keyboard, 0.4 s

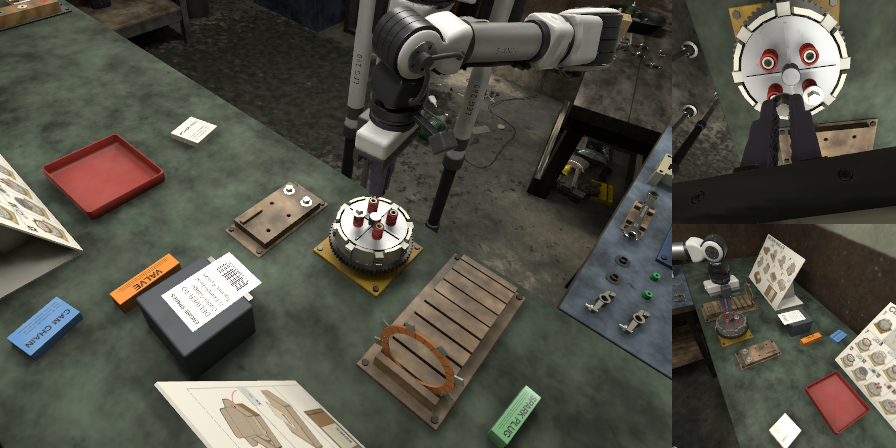R 100 460 502, 0 100 0, -57 0 -82, 11. Base. Camera 610, 5 74 67, 100 -7 0

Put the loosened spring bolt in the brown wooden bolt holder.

> a35 w12 e46 x11
